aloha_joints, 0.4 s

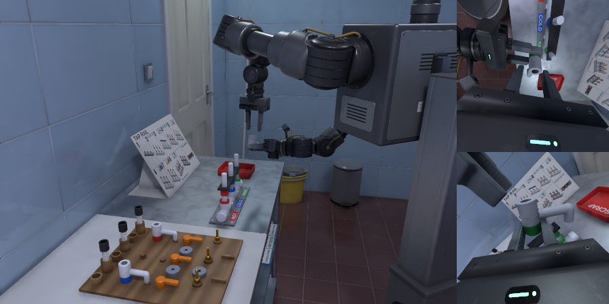R joints 61 -7 -124 64 39 -34 -75, 598 199 222, 73 67 -14, 56 -70 -44, 31. L joints 101 17 -115 79 -71 14 104, 601 188 304, 1 1 -100, 74 67 1, 37. Torso joints 934. Camera -646 788 682, 88 -35 -33, -37 -93 -1
[1.759, 0.300, -2.012, 1.375, -1.233, 0.237, 1.815, 0.34, 1.058, -0.117, -2.172, 1.125, 0.683, -0.587, -1.315, 0.28, 0.934]

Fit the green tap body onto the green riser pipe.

[1.747, 0.300, -2.001, 1.382, -1.238, 0.221, 1.877, 0.34, 1.039, -0.089, -2.179, 1.110, 0.768, -0.499, -1.683, 0.00, 0.933]
